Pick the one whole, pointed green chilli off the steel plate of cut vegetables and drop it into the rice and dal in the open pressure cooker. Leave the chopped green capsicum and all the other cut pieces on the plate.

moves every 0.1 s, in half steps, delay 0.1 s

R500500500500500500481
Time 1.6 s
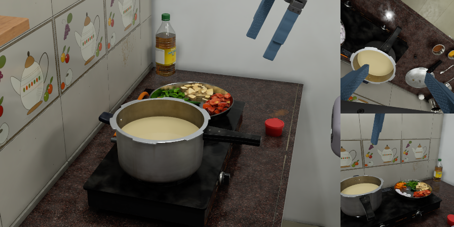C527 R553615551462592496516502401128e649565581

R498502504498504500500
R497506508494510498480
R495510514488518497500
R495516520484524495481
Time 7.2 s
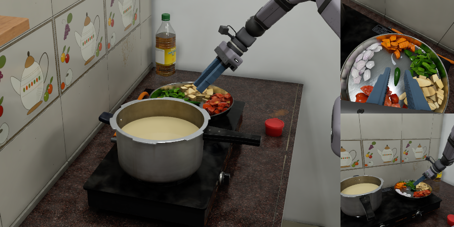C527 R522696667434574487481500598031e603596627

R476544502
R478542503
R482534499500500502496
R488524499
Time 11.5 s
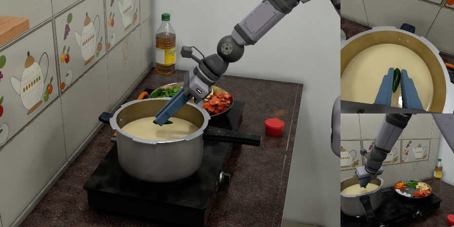C527 R493680580434575502502500600016e597576577

hold
hold
R500500500500500500540
R500500500500500500540
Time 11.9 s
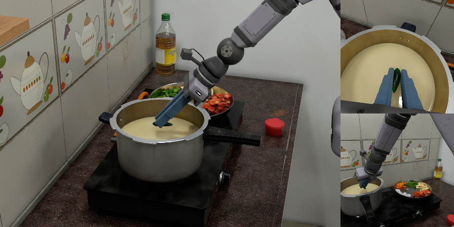C527 R492680579434575502502500600017e597576577

R500500500500500500540
R500500500500500500512
hold
hold
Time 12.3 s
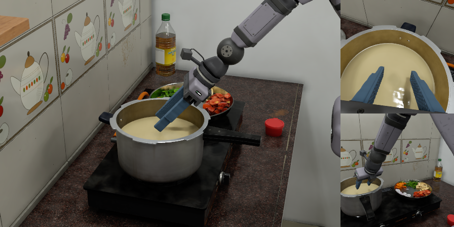C527 R492680579434575502502500600060e597576577

R500494500
R502484502
R502476502
R504472502
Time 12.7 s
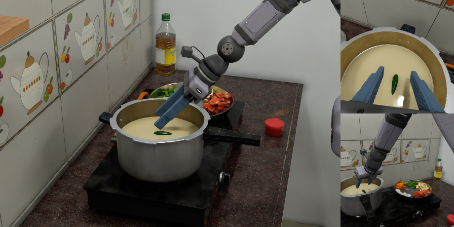C527 R493677580433574501502501600060e598575578

R508452501502502498500
R514428499502502496500
R522410501
R528406500
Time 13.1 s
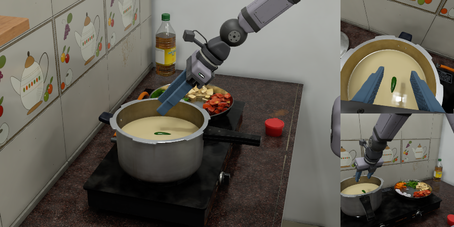C527 R495665579434575501502500600060e604572577

R530416500500500498500
R530426498
R526442498500500498500
R524456498500500498500
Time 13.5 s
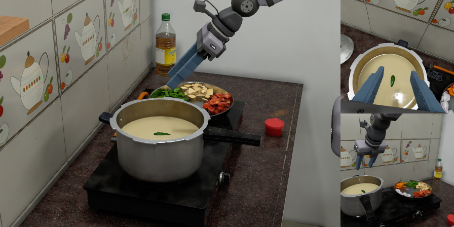C527 R502646579435576501502500600060e620566577

R514476499
R504492500
hold
hold
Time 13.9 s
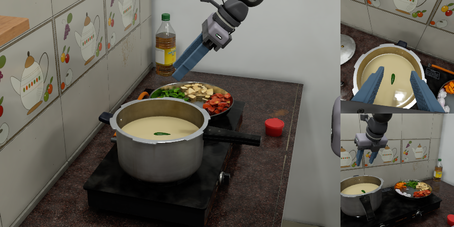C527 R504643579436576501502500600060e623566576

hold
hold
hold
hold
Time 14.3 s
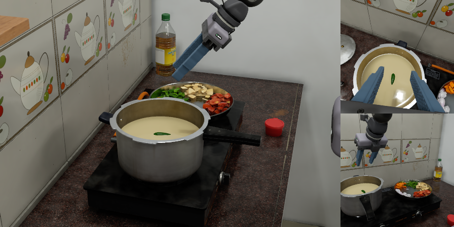C527 R504643579436576501502500600060e623566576

hold
hold
hold
hold
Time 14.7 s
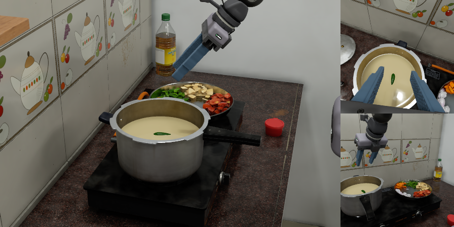C527 R504643579436576501502500600060e623566576

hold
hold
hold
hold
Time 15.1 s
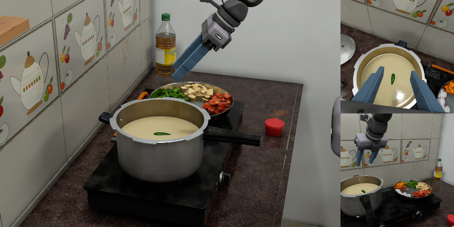C527 R504643579436576501502500600060e623566576

hold
hold
hold
hold
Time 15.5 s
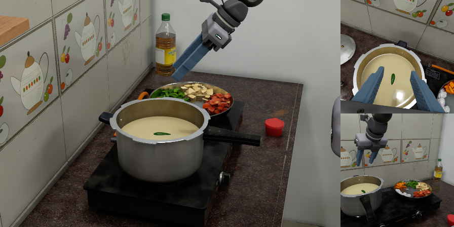C527 R504643579436576501502500600060e623566576

done
